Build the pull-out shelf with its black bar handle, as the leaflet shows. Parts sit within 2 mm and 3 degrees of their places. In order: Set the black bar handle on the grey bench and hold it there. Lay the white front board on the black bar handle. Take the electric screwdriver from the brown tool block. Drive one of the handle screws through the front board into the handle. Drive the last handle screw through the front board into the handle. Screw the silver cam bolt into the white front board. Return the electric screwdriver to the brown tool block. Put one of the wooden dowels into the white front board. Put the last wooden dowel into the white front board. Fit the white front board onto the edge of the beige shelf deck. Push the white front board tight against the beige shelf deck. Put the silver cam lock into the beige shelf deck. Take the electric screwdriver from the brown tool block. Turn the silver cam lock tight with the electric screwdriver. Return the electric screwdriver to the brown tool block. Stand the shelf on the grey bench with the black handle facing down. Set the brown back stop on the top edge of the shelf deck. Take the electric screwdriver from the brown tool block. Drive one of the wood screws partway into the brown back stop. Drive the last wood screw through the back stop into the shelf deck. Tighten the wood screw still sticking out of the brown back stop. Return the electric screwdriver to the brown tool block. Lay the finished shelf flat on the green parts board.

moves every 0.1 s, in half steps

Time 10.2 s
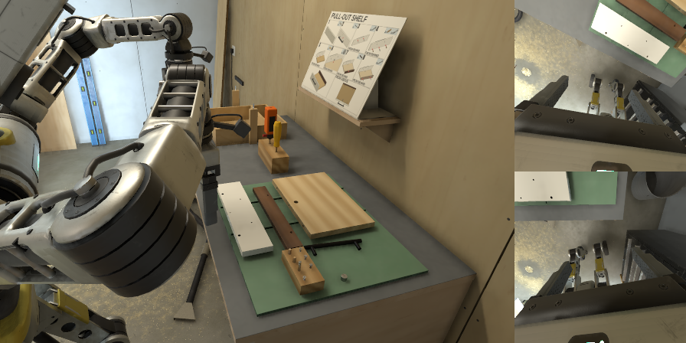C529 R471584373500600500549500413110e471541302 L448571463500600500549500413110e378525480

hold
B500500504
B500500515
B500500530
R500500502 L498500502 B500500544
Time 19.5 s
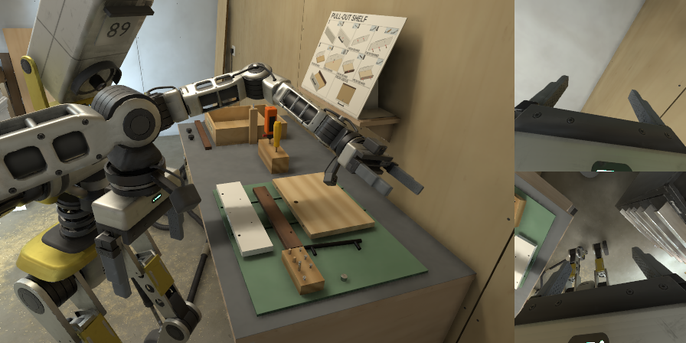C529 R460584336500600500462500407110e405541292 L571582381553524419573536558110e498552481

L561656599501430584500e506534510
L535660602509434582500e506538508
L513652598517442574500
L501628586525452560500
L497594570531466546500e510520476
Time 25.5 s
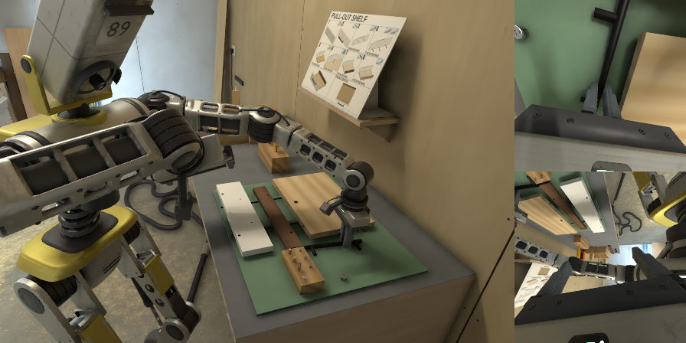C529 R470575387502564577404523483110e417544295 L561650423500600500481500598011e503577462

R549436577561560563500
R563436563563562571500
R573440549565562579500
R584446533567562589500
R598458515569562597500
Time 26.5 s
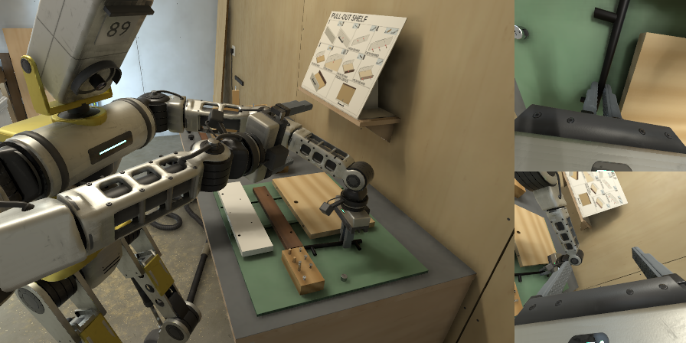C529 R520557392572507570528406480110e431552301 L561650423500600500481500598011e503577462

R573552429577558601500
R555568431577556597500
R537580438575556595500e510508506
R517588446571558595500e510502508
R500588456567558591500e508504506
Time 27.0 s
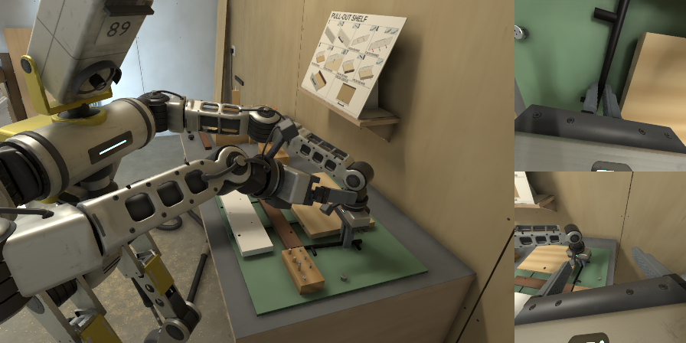C529 R530578375581542541549492413110e434555302 L561650423500600500481500598011e503577462

R482590466563556589500e510510506
R464586476557556587500e510510506
R452576487551554585500e508504506
R442564493545552581500e506498506
R436552497537550578500e506498506
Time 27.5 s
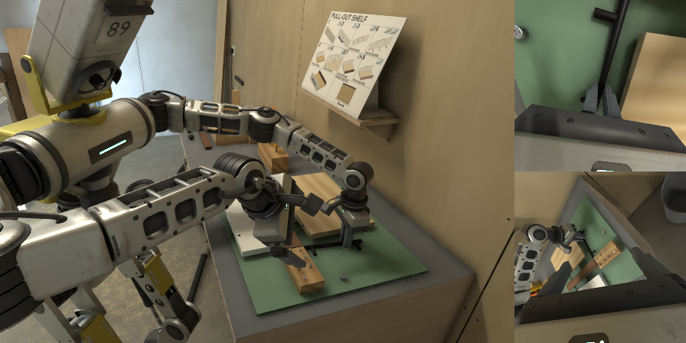C529 R518599370550579537479552417110e436557303 L561650423500600500481500598011e503577462

R434538499531548574500e504498504
R434526503525546568500e502492504
R434516505521542564500e502492504
R438508505517536560500e502492504
R442502505513532554500
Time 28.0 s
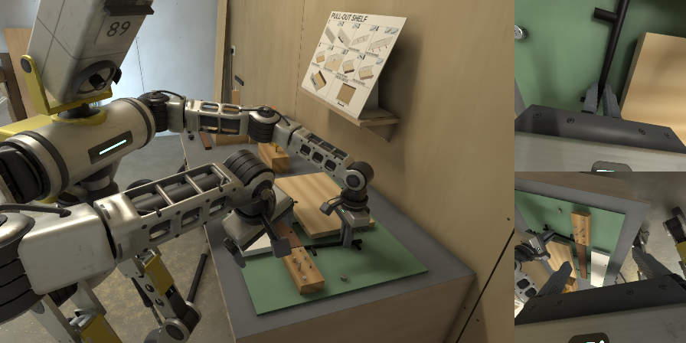C529 R501604371512590542422535448110e436555304 L561650423500600500481500598011e503577462

R448496505509528548500
R454494507508524542500
R462492506506520536500
R468490502504516530500e498488502
R476490502502512524500e500488504
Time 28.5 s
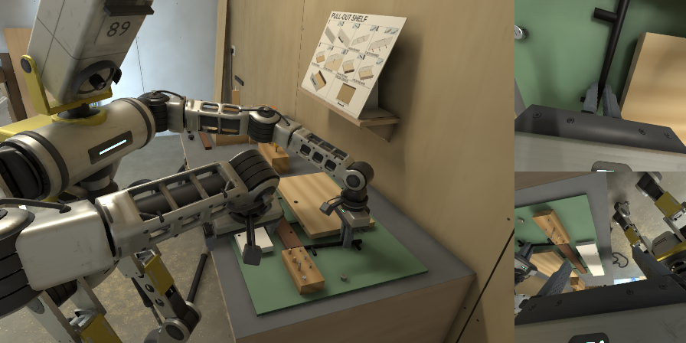C529 R490602372490588547406506467110e436554305 L561650423500600500481500598011e503577462

R482494502500508516500
R488496502500504510500
hold
hold
R500500500500500500460 L500496500
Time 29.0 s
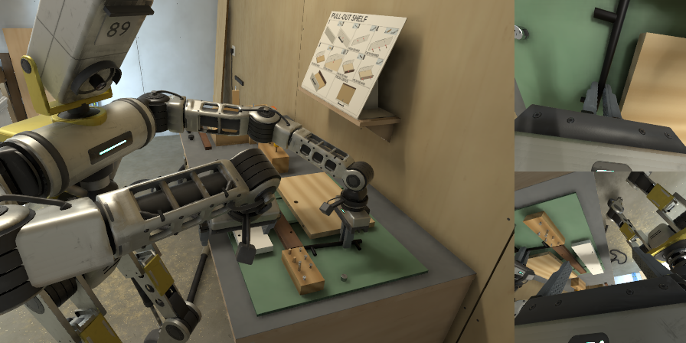C529 R488601372485587547405500470110e436553305 L561650423500600500481500598011e503577462

R500502500502500502460 L500472500
R500502500502500502460 L494444498500496502500
R500500500500500500462 L474424490500484502500e502448532
L450414483500470500500e497436546
L434408479500460500500e493438548
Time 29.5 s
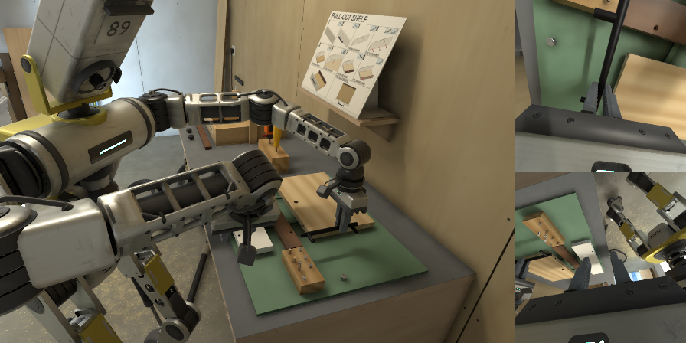C529 R488601372485586548405500470036e437553305 L556635421501600500469500595011e503567469

L424408475500456502500e488440540
L418412473500452502500
L414422471500450502500
L420446473500452502500
L430472477500458502500
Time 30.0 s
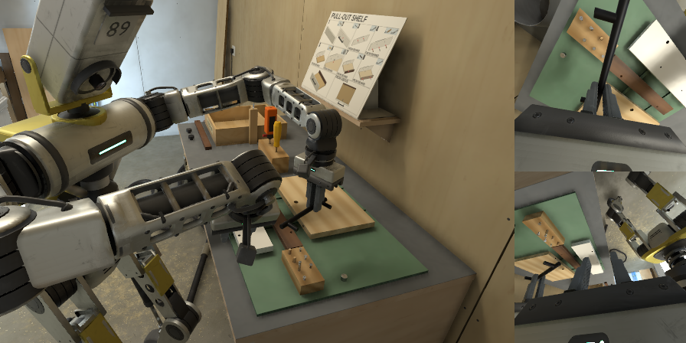C529 R488601372485586548405500470036e437553305 L534613414501600500431500573011e500553477

L434490479500460502500
L434496477500460502500
L432498475500460502500e496482496
L428500475500458502500e496480492
L432500479500460500500e498486492
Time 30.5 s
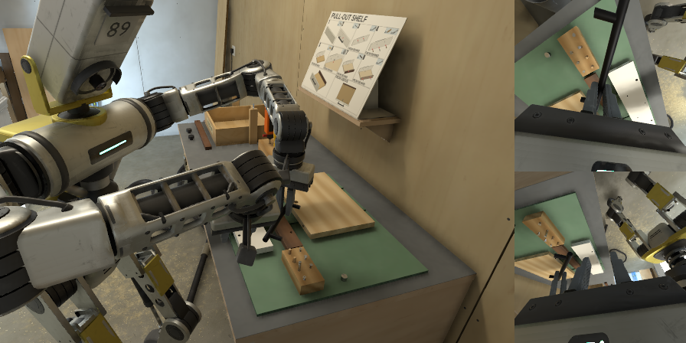C529 R488601372485586548405500470036e437553305 L513612407500600500407500538011e499549477

L436500479500460500500e498486488
L424498473500452500500e498480480
L406498467500444502500e498476470
L400498467500440502500e496472462
L406500469500442500500
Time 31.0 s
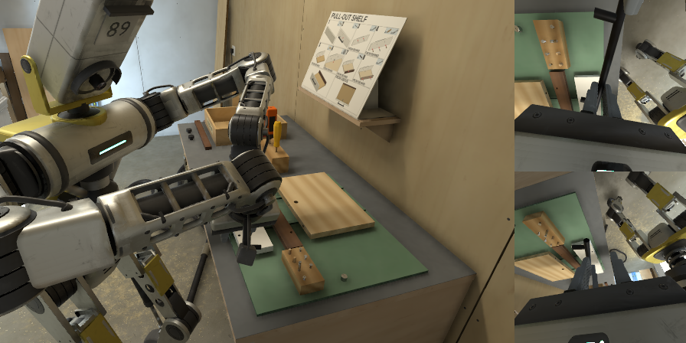C529 R488601372485586548405500470036e437553305 L489612399500600501401500489011e498543470

L428500477498456500500
L452498485498470502500
R500500502 L476498492500484502500
hold
hold
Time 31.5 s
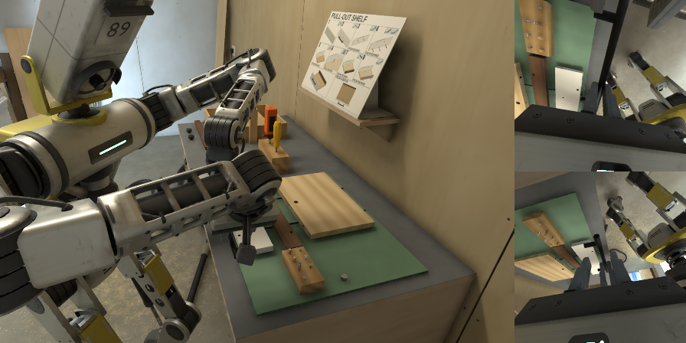C529 R488601372485586548404500470036e437553305 L480612396499600501404500471011e497540464

hold
L500500500
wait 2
R496520512502502504496
R492540524502502506500
R490546526500500504500
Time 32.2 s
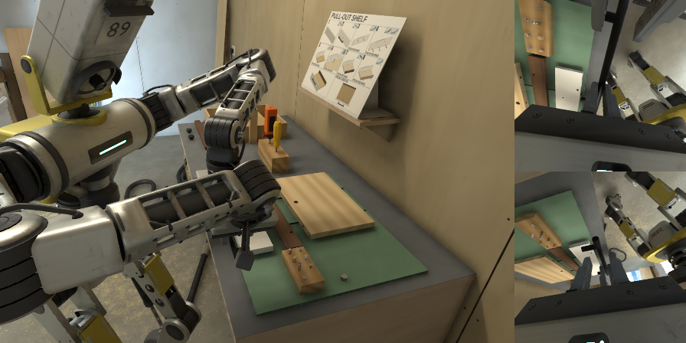C529 R487607376483586549404497471032e438556306 L480612396499600501404500471011e497540464

R490540524500500504500
R492534520500500502500
R494530516
R496518510
hold
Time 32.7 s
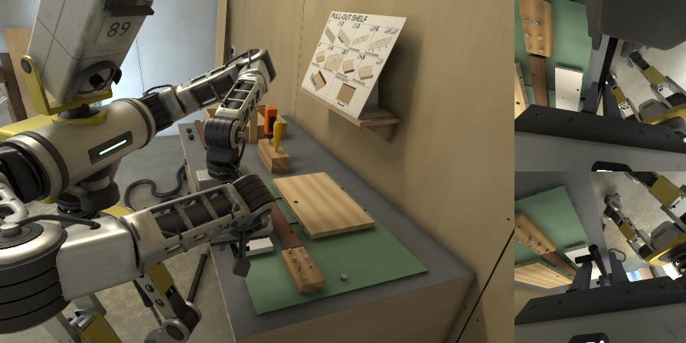C529 R485614380482585549404496471032e440560307 L480612396499600501404500471011e497540464

hold
R500498500500500500468
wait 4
R500500500
hold
hold
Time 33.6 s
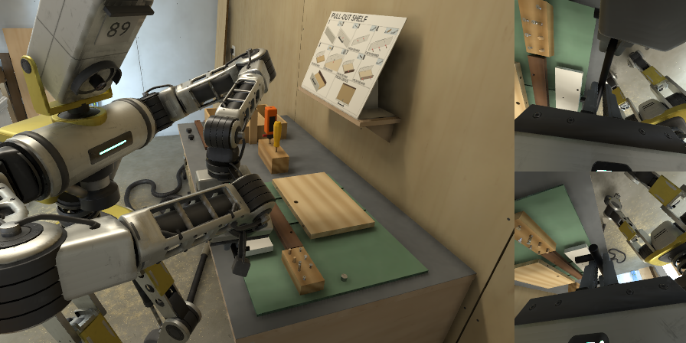C529 R485614380482585549404496471011e440560307 L480612396499600501404500471011e497540464

L500500500500500500529
hold
hold
hold
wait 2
R500494500 L500496500
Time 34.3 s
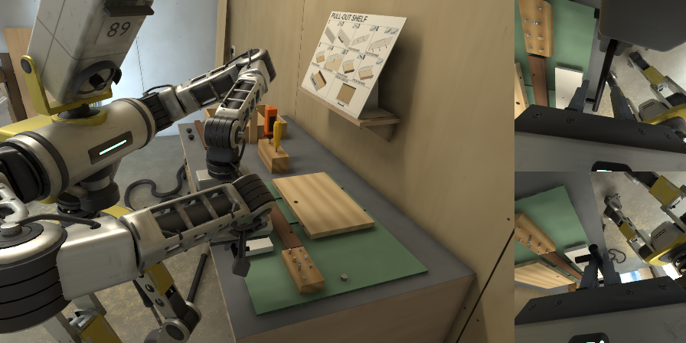C529 R485614380482586548404496471011e440560307 L480612396499600501404500471040e497540464

R500482500e500478500 L500482500e498480500
R500466500e500462500 L500466500e498462502
R500454500e500456500 L500454500e500456502
R500450500e500456500 L500452500e500456502
R502452500e498456500 L500456500e500458502
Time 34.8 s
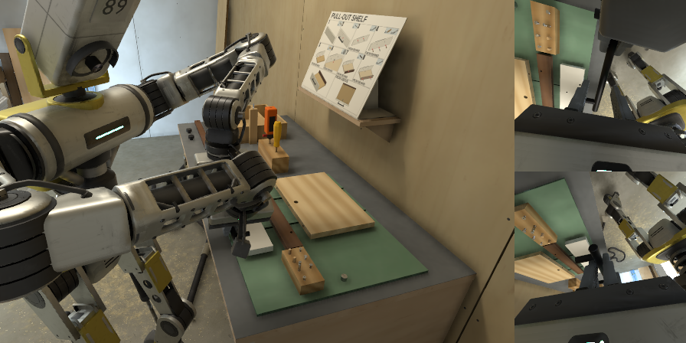C529 R485603380482586548404496471011e440550307 L480601396499600501404500471040e497531464

R500458500e500460500 L500460500e500460500
R500464500e500462498 L500464500e500462500
R500474500e500466498 L500474500e502466498
R500488500
hold
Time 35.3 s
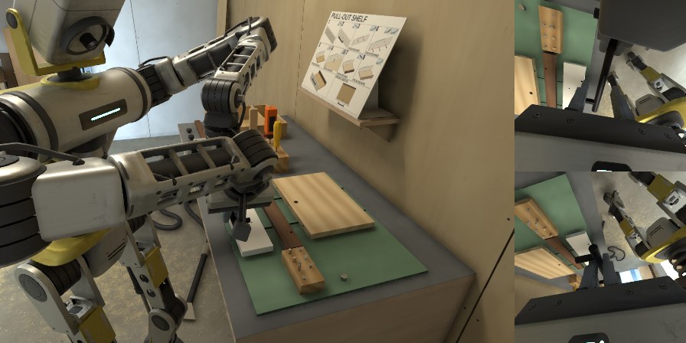C529 R485596380482586548404496471011e440541307 L480594396499600500404500471040e497522464

L500500500
hold
hold
R494522496504500492500 L494522514
R488550490506500482500 L490546530500506500500
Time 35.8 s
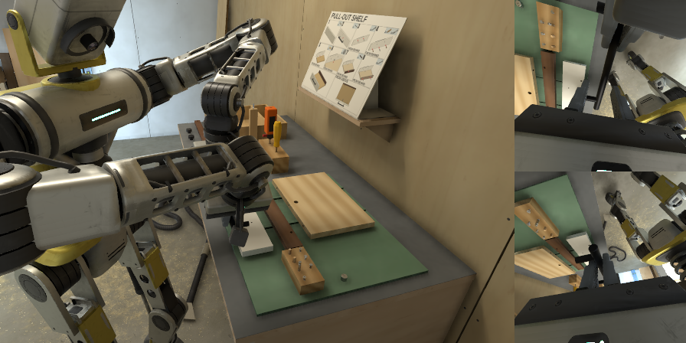C529 R484600379486586550404501471011e439542306 L480598398499600501404500471040e497523464

R482574486508500476500 L494548538498526500500
R478588486508500470500 L500538542500548500500
R476598478508502468500e450544459 L505532550502566500500e502520542
R474596484510500466500 L506528544500574500500e500518542
R474596484510500464500 L506528544500576500500e498520540
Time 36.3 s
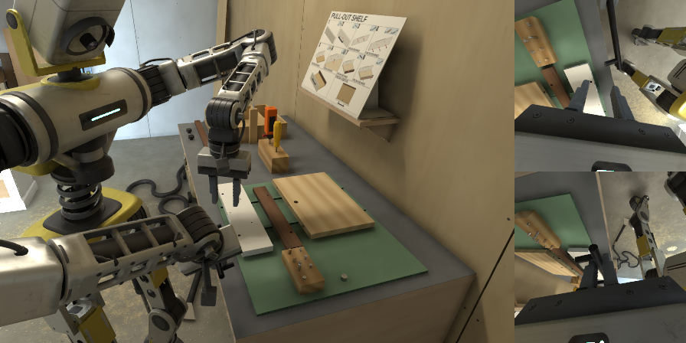C529 R478625376511582556409531472011e427554296 L480608410499600500403499525040e499530474

R476596486512500462500 L506528544500578500500
R480590488514500458500 L506526542500576500500
R486582492513500452500 L506524540500570500540
R492566498515500446500 L506520532500558500540
R498548502517500444500 L504516526500546500540
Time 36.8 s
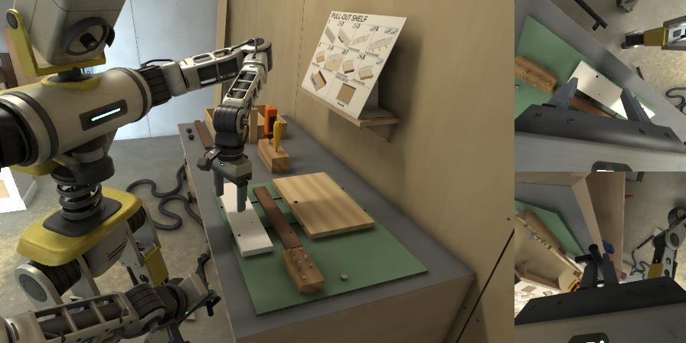C529 R474648374544561566433571479011e412572291 L482614420499600500437500578083e497536486

R502538502517500446500 L504514522500540500526e492500518
R504532506517502446500 L504514524500542498500e492502518
R504530506517502446500e486566528 L504518530500552498500e490510526
R504528506517500446500 L504522534500560500500
R508522510515500450500 L506520532500558500500
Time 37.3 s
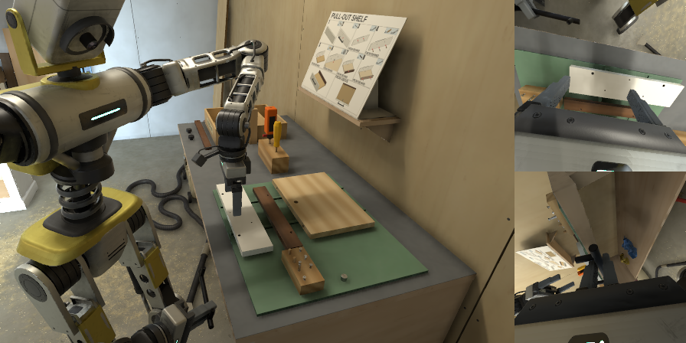C529 R474657375565521573477597493011e408589297 L483619428500600500480500598105e495538493

R514516512514500458500 L506518530500552500500
R516510510512500466500 L502516526502542500500
R514506508508500476500 L502514522500538500500
R510502506504502488500 L504516524500546500500e486522528
L506520532500558500500e480526536
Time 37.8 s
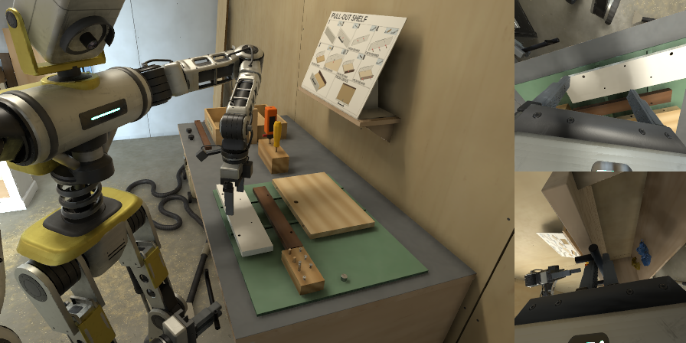C529 R478659377568500573500600500011e411600307 L484624434500600500519500598105e491542501

L506524540500568500500e472532542
L506526542500574500500e467534550
L506526542500578500500e465532548
L506526542500578500500
L506524540500570498500
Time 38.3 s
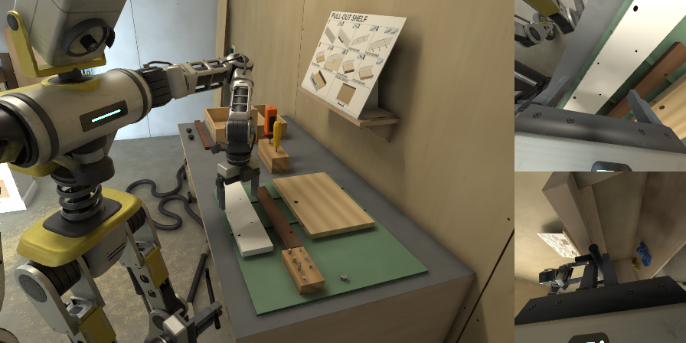C529 R478659377568500573500600500011e411601307 L486631447500600500582500558105e482550513

L506522534500560500500
L504516526500546500500
L504510516500530500500
L500506508500516500500
hold
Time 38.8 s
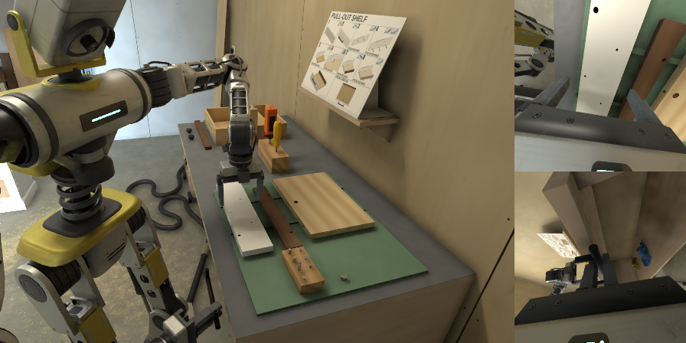C529 R478659377568500573500600500011e411601307 L487635452500600500596500529105e477552518

hold
hold
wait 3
L502516500500500500495
L502532500
L500538500
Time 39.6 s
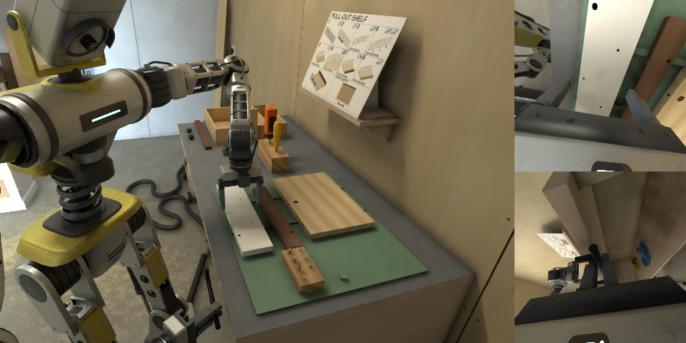C529 R478659377568500573500600500011e411601307 L487638452500600500596500530100e478553517

L500534500
L500530500
L500526500
L500516500
hold
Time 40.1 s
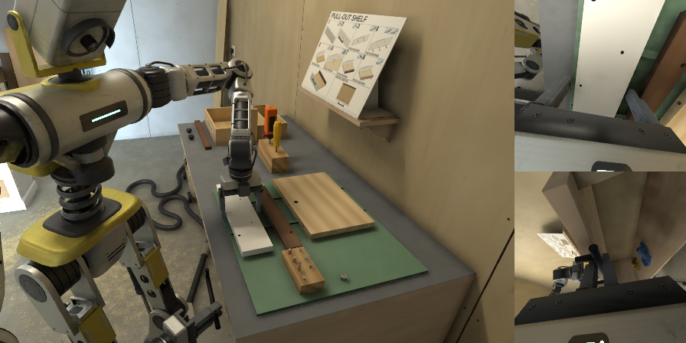C529 R478659377568500573500600500011e411601307 L487646452500600500596500530100e481555514

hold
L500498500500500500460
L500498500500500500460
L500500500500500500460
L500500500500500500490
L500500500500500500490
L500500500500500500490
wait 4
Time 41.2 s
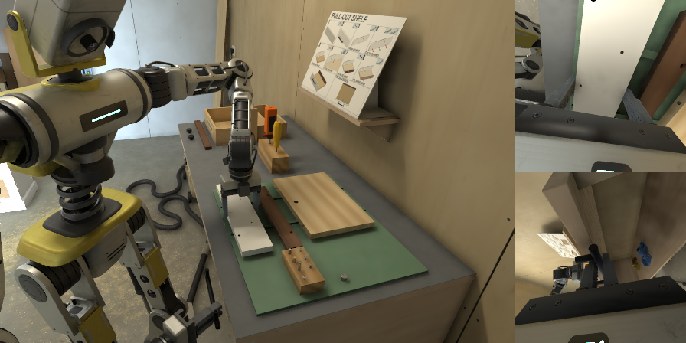C529 R478659377568500573500600500011e411601307 L487646452500600500596500530084e481555514

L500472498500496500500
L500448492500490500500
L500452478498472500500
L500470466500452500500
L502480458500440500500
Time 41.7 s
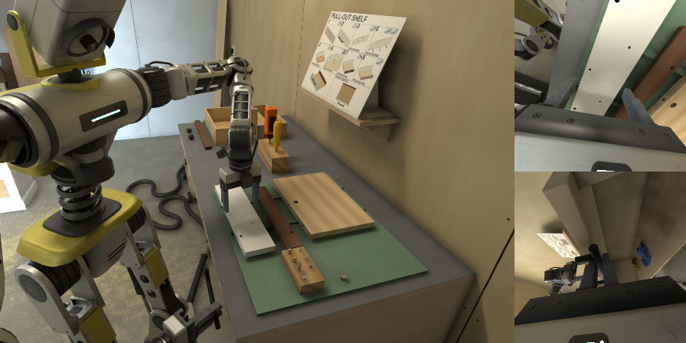C529 R478659377568500573500600500011e411601307 L487636446501600500584500554077e482553514

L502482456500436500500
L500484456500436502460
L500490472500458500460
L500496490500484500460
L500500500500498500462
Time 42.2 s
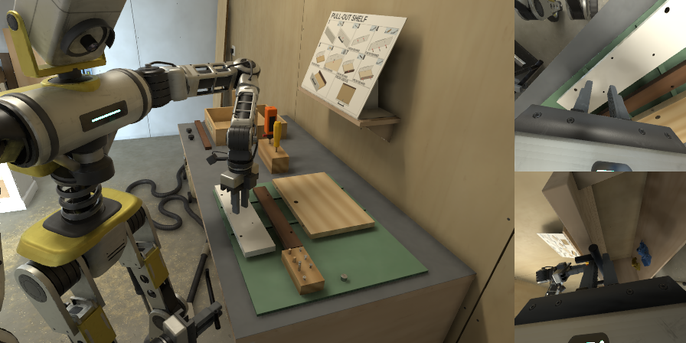C529 R478659377568500573500600500011e411601307 L487633439500600500558500581014e488553507

L502500500
hold
L500500500
L500500506500508500500
L500502516500522500500
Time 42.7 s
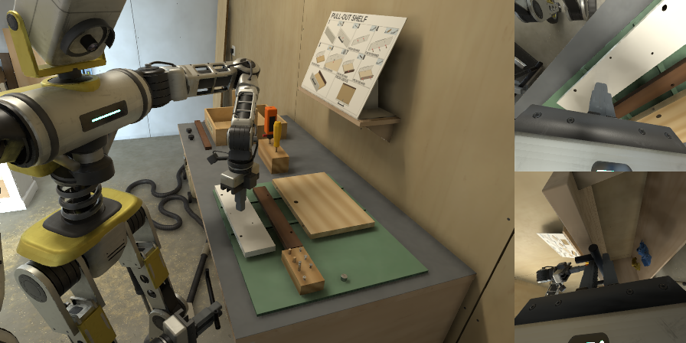C529 R478659377568500573500600500011e411601307 L488633440500600500562500578000e488553507

L500502522500532500500
L498502524500534500540
L498504524500532500540
L500504522500532500540
L500502522500534500540
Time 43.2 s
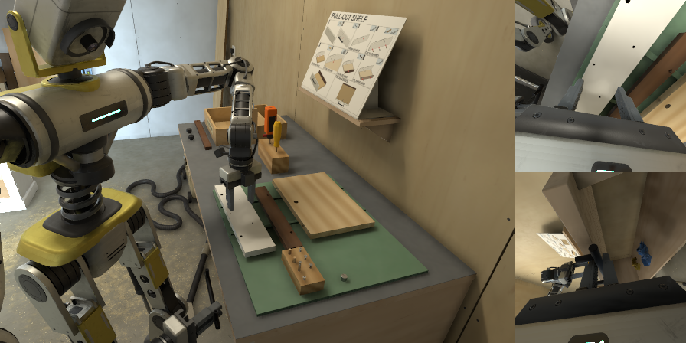C529 R478659377568500573500600500011e411601307 L488634446500600500583500555073e483553513

L500502524500534500540
L500502524500532500525
L500502520500528500500
L500502514500518500500
L500502506500508500500
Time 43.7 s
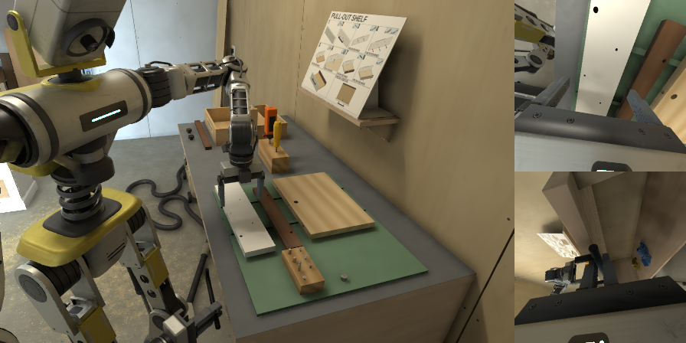C529 R478659377568500573500600500011e411601307 L488634451500600500594500533105e477553518

hold
hold
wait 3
L498516500500500502495
L498534500
L500538500502500500500
